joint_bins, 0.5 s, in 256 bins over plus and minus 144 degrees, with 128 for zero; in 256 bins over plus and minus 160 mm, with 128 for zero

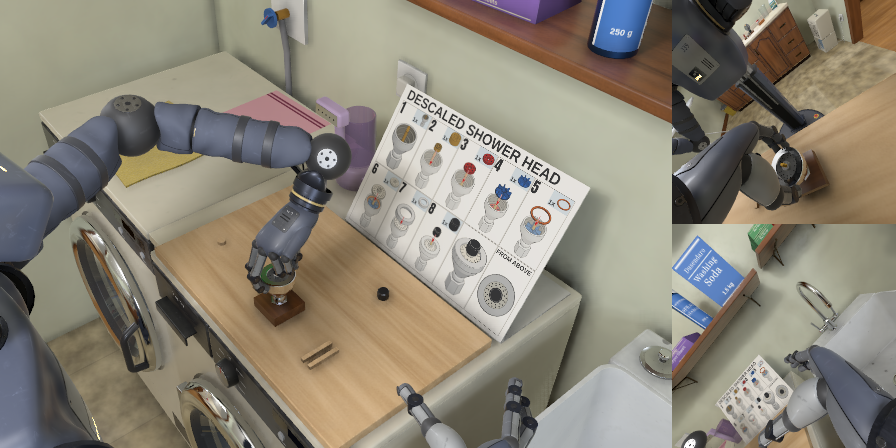R joints 16 23 34 140 63 -82 82, 457 -273 316, 50 86 -10, 86 -51 -7, 96, tips 15 -12 123, 21 106 124, 4 106 125, -13 107 122, -28 104 102. L joints 96 31 -103 75 126 -105 -127, 496 184 105, 0 0 -100, 99 15 0, 54, tips 15 -13 124, 24 -81 125, 6 -82 125, -10 -43 56, -22 -42 51. Torso joints 667. Camera 88 -569 930, 44 63 -64, 82 -57 0

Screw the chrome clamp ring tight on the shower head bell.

128 128 128 128 128 128 128 255 128 128 128 128 128 128 128 128 128 128 128 128 128 128 128 127 131 129 129 130 132 136 174 128 138 128 129 120 128 128 120 128 128 129 130 128 129 130 128
